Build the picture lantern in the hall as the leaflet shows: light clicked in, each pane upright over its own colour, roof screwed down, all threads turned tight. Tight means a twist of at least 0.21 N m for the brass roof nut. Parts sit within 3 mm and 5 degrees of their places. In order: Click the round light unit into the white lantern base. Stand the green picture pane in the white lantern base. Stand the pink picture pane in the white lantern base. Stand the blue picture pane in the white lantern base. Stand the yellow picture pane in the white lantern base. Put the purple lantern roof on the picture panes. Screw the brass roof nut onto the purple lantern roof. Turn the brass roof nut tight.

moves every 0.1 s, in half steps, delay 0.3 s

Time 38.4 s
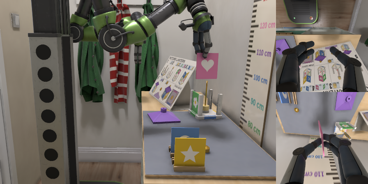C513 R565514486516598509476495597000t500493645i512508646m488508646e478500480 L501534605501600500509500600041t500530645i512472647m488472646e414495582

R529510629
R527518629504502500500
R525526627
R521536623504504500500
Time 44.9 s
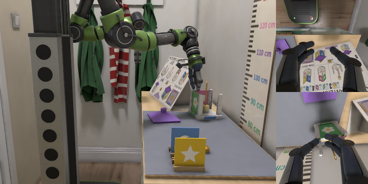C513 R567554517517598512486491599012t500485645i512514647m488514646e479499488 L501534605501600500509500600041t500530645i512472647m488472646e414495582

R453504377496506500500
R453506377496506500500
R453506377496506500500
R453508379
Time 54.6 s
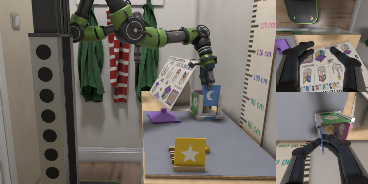C513 R582557521515598515481488597000t500492644i512507646m488507646e492493492 L501534605501600500509500600041t500530645i512472647m488472646e414495582

R498524498
R498512498t500521489m500480489
hold
hold
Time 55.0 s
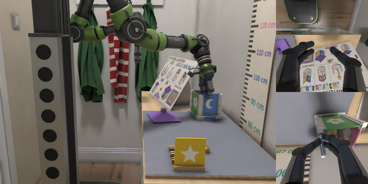C513 R581565521516598515481488597000t500492644i512507646m488507646e493492493 L501534605501600500509500600041t500530645i512472647m488472646e414495582

Rt500516492i500485493m500485492
Rt500506498i500495498m500495498
Rt500499500i500501500m500501500
Rt500498500i500502500m500502500
Rt500497500i500503500m500503500
Rt500497500i500503500m500503500
Rt500497500
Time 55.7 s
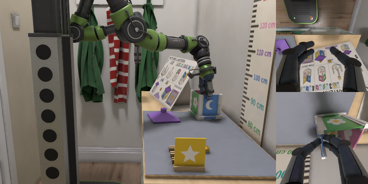C513 R582565521516598515481488597001t500490645i512508646m488508646e493492493 L501534605501600500509500600041t500530645i512472647m488472646e414495582

Ri500503500m500503500
R498494500i500503500m500503500
R498478500t500499501
R496460496t500499501
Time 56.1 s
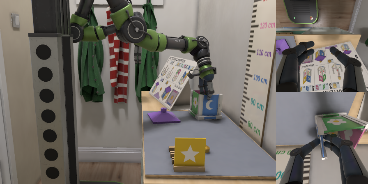C513 R582565521516598515481488597008t500487644i512512646m488512646e493492493 L501534605501600500509500600041t500530645i512472647m488472646e414495582

R489450480500502500500
R481452456t500499500
R466464425498504500500
R455474399498506500500
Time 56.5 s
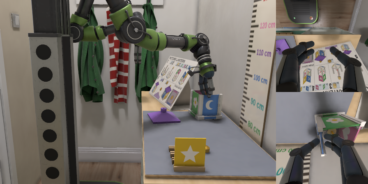C513 R581560520516598515481488597011t500485645i512514646m488514646e491493492 L501534605501600500509500600041t500530645i512472647m488472646e414495582

R447484379496506500500
R445490373496506500500
R445496371496506500500
R445500373496506500500
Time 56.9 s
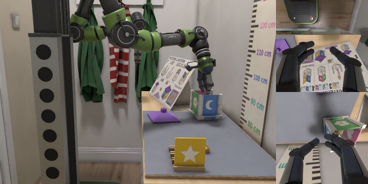C513 R575555504516598514484489598012t500485645i512514646m488514646e482498484 L501534605501600500509500600041t500530645i512472647m488472646e414495582

R445504373496506500500
R445504373496506500500
R445506373496506500500
R445506373496506500500
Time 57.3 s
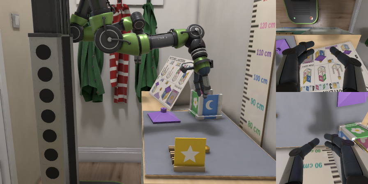C513 R565554482517598511487491599012t500485645i512514646m488514646e469502477 L501534605501600500509500600041t500530645i512472647m488472646e414495582

R445508373494506500500
R445510373494506500500
R445512373494506500500
R445512373496506498500
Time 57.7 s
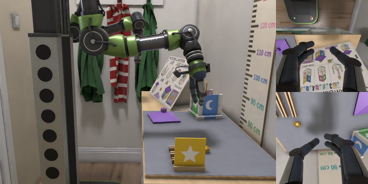C513 R556556459517598509491492599012t500485645i512514646m488514646e459503474 L501534605501600500509500600041t500530645i512472647m488472646e414495582

R445512375496508498500
R445514375494508500500
R447516381
R451516389496506500500
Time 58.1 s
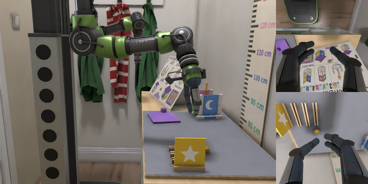C513 R547558437518598507494494600012t500485645i512514646m488514646e453503474 L501534605501600500509500600041t500530645i512472647m488472646e414495582

R460514407496504500500
R468514425496504500500
R477512445
R483510464
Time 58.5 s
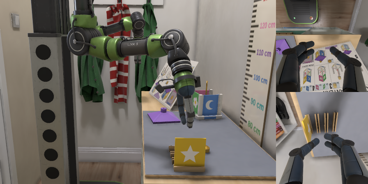C513 R538561417518598504498496600012t500485645i512514646m488514646e452503474 L501534605501600500509500600041t500530645i512472647m488472646e414495582

R490508482498502500500
hold
R498500498
hold
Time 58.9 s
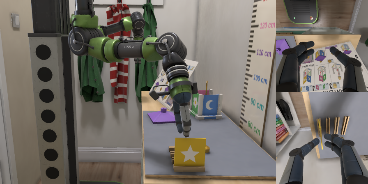C513 R535563410517598503499497600012t500485645i512514646m488514646e453503473 L501534605501600500509500600041t500530645i512472647m488472646e414495582

hold
hold
hold
R500498502
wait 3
R498516502
R498532504498498500500
R498538504
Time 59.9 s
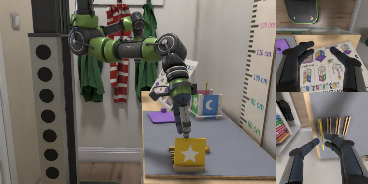C513 R535563409517598502499498600012t500485645i512514646m488514646e453503473 L501534605501600500509500600041t500530645i512472647m488472646e414495582

R500530502
R500518500
hold
hold
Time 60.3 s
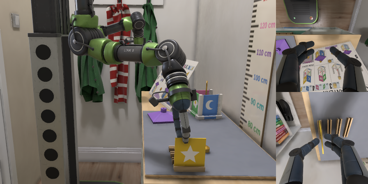C513 R535569410517599502498498600012t500485645i512514646m488514646e453503473 L501534605501600500509500600041t500530645i512472647m488472646e414495582

hold
Rt500504500i500496500m500497500
Rm500496500
Rt500504500i500495500m500496500
Rt500505500i500495500m500496500
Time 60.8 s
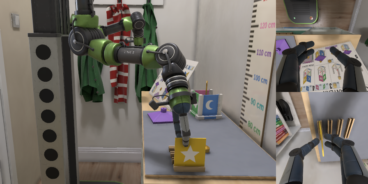C513 R535570410517598502498499600011t500485645i512513646m488513646e454503473 L501534605501600500509500600041t500530645i512472647m488472646e414495582

Ri500495500m500496500
Rt500502500i500498500m500496500
Rm500499500
Rt500510495i500492496m500493497
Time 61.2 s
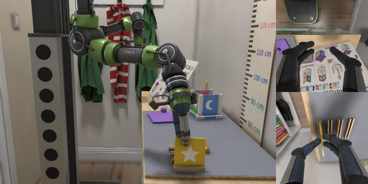C513 R535570410517598502498499600001t500490646i512508647m488509647e453503473 L501534605501600500509500600041t500530645i512472647m488472646e414495582

Rt500520489i500485492m500486493
Rt500525485i500480489m500481490
R498496500
R498478502
R500458506
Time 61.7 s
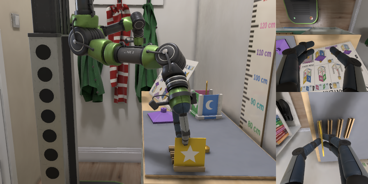C513 R535570410517598502498499600000t500492644i512507646m488507646e453503473 L501534605501600500509500600041t500530645i512472647m488472646e414495582

R506440516500490500500
R513430532502478500500
R528428559502466500500
R540432583502460500500
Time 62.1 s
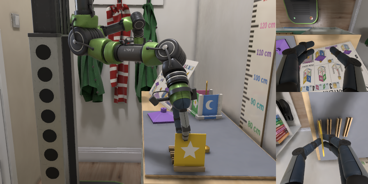C513 R535564411517598502497499600000t500492644i512507646m488507646e453503474 L501534605501600500509500600041t500530645i512472647m488472646e414495582

R551440601502456498500
R555448609502454500500
R557454615502452500500
R557458615504452500500
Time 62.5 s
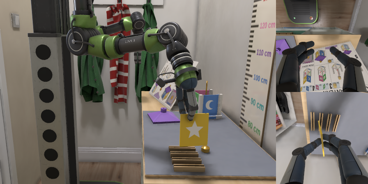C513 R542552423516598506475498597000t500492644i512507646m488507646e451503475 L501534605501600500509500600041t500530645i512472647m488472646e414495582

R559464616504452500500
R559466616504454500500
R559470616502454500500
R559472618502452500500t500522487m500481490
